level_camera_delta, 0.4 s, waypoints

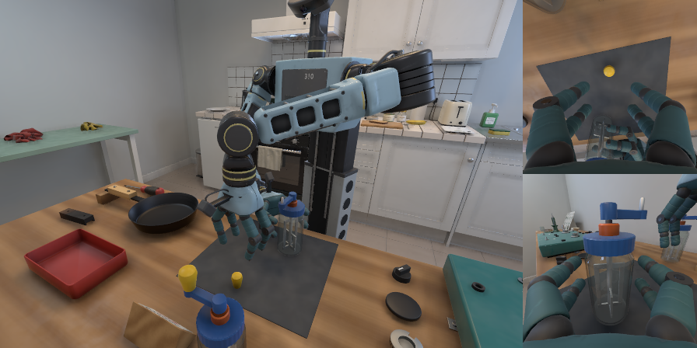R 72 335 511, 42 0 -91, -91 0 -42, 75, tips 19 -45 131, 19 45 131, -19 45 131, -19 -45 131. L -37 307 400, 1 100 1, -78 0 63, 54, tips 18 35 131, 19 -35 131, -19 -35 131, -19 35 131. Base. Camera 410, 0 37 93, 100 -1 0

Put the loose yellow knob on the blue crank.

R500500500500500500501t500499500i500501500m500500500r500500500 L499550499498501501501m500500499r500500499 B500500500
